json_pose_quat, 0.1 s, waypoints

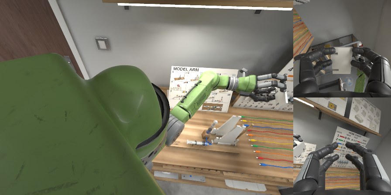R 729 -23 523, 69 73 3, 67 -64 37, 18, tips 18 -17 147, 18 17 146, -18 16 147, -18 -16 147. L 681 197 408, 71 -70 12, -29 -13 95, 37, tips 18 30 133, 18 -23 128, -18 -33 132, -18 30 132. Base. Head 67 49. Camera 65 73 773, 26 61 -75, 92 -39 0
{"right": {"position": [0.729, -0.023, 0.523], "rotation": [0.153, -0.577, -0.393, -0.699], "gripper": 0.018, "thumb": [0.018, -0.017, 0.147], "index": [0.018, 0.017, 0.146], "middle": [-0.018, 0.016, 0.147], "ring": [-0.018, -0.016, 0.147]}, "left": {"position": [0.681, 0.197, 0.408], "rotation": [0.641, 0.642, 0.162, 0.388], "gripper": 0.037, "thumb": [0.018, 0.030, 0.133], "index": [0.018, -0.023, 0.128], "middle": [-0.018, -0.033, 0.132], "ring": [-0.018, 0.030, 0.132]}, "base": [0.000, 0.000, 0.000], "head": [1.166, 0.848]}

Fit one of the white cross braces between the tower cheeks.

{"right": {"position": [0.729, -0.022, 0.523], "rotation": [0.153, -0.577, -0.393, -0.700], "thumb": [0.018, -0.017, 0.146], "index": [0.018, 0.017, 0.147], "middle": [-0.018, 0.017, 0.147], "ring": [-0.018, -0.017, 0.147]}, "left": {"position": [0.736, 0.138, 0.454], "rotation": [0.694, 0.589, 0.190, 0.369], "gripper": 0.034, "thumb": [0.018, 0.027, 0.132], "index": [0.018, -0.023, 0.129], "middle": [-0.018, -0.022, 0.128], "ring": [-0.018, 0.024, 0.130]}, "head": [1.159, 0.849]}
